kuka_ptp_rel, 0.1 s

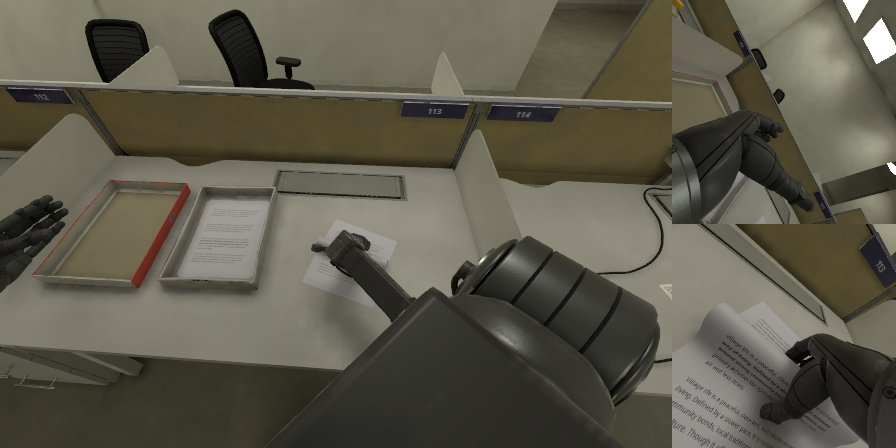R joints -4 13 4 91 159 71 -114, 425 -387 762, 0 0 -100, 45 -89 0, 59, tips 13 3 104, 17 73 105, 3 75 105, -10 73 102, -23 75 92. L joints 25 16 -5 100 83 -54 57, 572 84 1172, -3 -99 16, -97 6 22, 81, tips 13 10 103, 18 -89 104, 3 -89 105, -11 -90 102, -24 -88 86. Torso joints 815. Camera 110 -50 1479, 47 -41 -78, -66 -75 0

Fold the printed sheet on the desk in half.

R: PTP_REL {A1 -0.12, A2 -0.05, A3 -0.09, A4 0.10, A5 -0.34, A6 -0.09, A7 0.20}
R: GRIP(48.6)
R: SET_thumb({thumb_x -0.1, thumb_y 7.1, thumb_z -0.2})
R: SET_index({index_x 0.0, index_y -3.6, index_z 0.0})
R: SET_middle({middle_x 0.0, middle_y -3.0, middle_z 0.1})
R: SET_ring({ring_x 0.0, ring_y -1.0, ring_z 0.0})
R: SET_little({little_x 0.0, little_y -1.0, little_z 0.0})
L: PTP_REL {A1 -0.04, A2 0.02, A3 0.02, A4 0.05, A5 0.02, A6 0.00, A7 0.01}
